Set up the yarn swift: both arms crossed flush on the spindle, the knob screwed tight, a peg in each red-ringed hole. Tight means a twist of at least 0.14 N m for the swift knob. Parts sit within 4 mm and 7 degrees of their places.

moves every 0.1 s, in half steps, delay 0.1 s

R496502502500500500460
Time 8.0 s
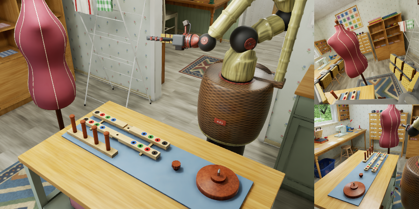C532 R496613589412508547548529583132e624535574

R491504491488504503460
R483508476469512504460
R476512465455518507500
R472514460451522508500
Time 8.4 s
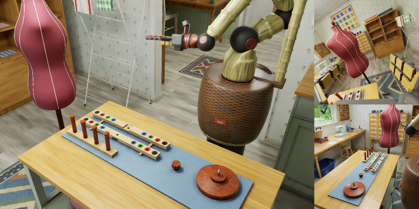C532 R495614587415512551551541575132e622534575

R475514459452522510460
R477512459452522512460
R478512461452522512460
R476512463454522513460
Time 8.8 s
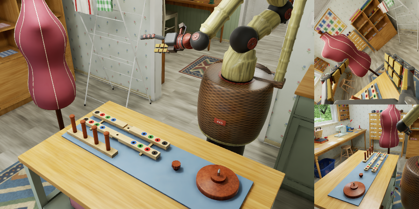C532 R491617579422525558556568547103e612533575

R476512463454524513460
R476514461454524515467
R476514461454526515500
R476512461456526513500
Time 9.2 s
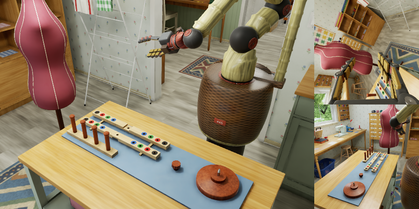C532 R487619571429537560554583513066e605533572

R476512461456528513500
R476512461456528515500
R476512461456528515500
R476512461456528513500
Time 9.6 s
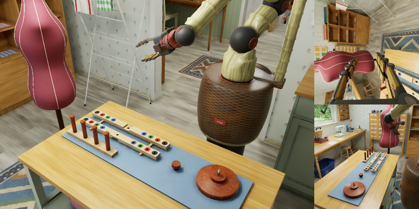C532 R483621564437549561544587476056e598533568

R476514461456530513500
R476512461458530513500
R476512461458532513500
R476512461458532513500
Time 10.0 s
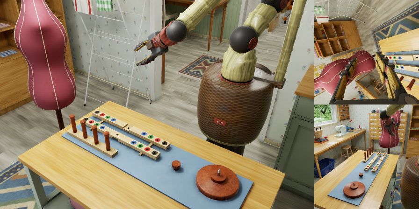C532 R479624556445561557527578443056e593534565

R476514461458534511500
R476514461460534511500
R476514461460534511500
R476514461460536511500
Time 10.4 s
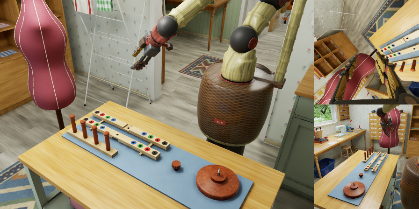C532 R475626548452572550504559420056e587534561

R476512461461536509500
R476512461461536509500
R476514461461536509500
R476514463461538507500
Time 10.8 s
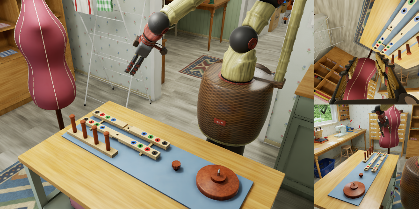C532 R472629540458581541478535409056e582535559

R476516463463540506500
R474516463463540506500
R475524469467534504500
R476530481473528505500
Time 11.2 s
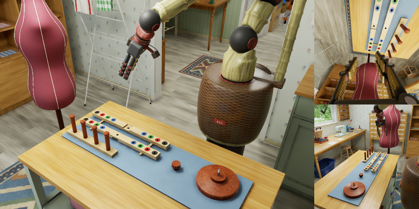C532 R467632533464589530451510413057e576536557

R481528492484518502500
R488514497492508501500
hold
hold
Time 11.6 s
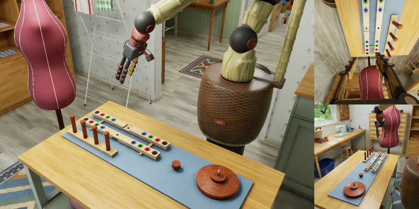C532 R465636531466591524442500418056e573538556

hold
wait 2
R494504497
R492504497
hold
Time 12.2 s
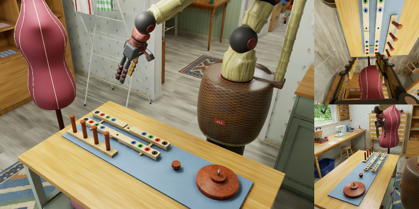C532 R465636531466591524442500418056e573538556

R494502499
hold
hold
hold
R494506499
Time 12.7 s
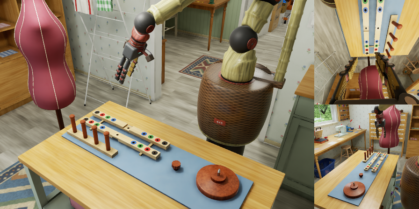C532 R465636531466591524442500418057e572538556

R494516499
R496530500
R496524498
hold
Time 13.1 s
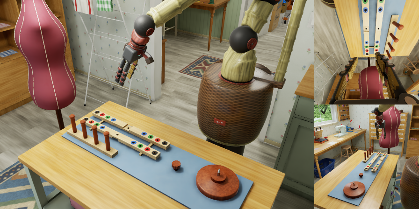C532 R465640531466591524442500418056e572538555

hold
hold
hold
hold
R496502500
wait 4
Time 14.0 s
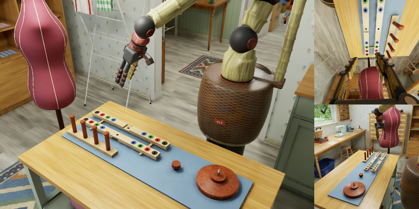C532 R464640531466591524442500418056e571539555

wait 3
R494532501
R492562503
R489594505
R488602503
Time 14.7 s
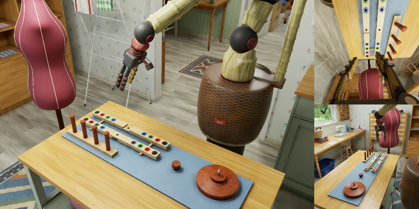C532 R464648532466591524442500418056e569541555

R490610503500500500500
R490612503
R487612505
R487612507
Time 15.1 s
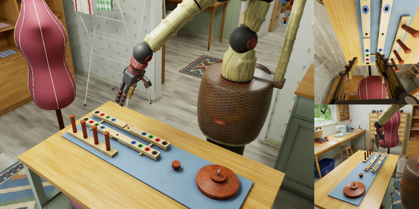C532 R462670533467591525442501419056e562549551

R485608506
R485604508500502502500
R483592508
R483576510
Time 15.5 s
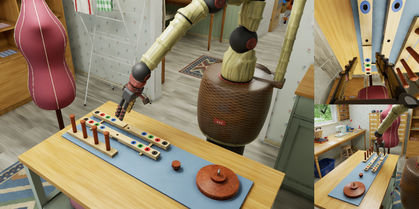C532 R460691534467591525441501419056e553559548

R481558510
R483548510
R483536508498500500500
R485530506
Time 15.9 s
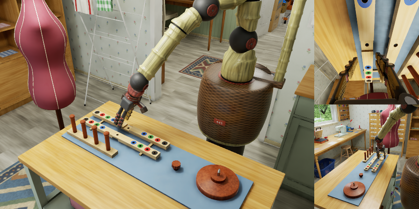C532 R457702536466591525441500419057e546567547

R487524505
R491522505
hold
R496506500
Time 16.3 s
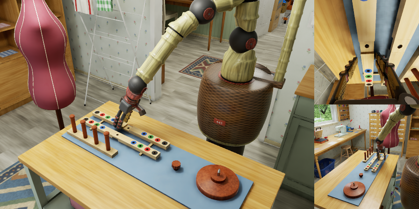C532 R455707538467591524441500419056e543570547

hold
hold
hold
R496502500500500500464
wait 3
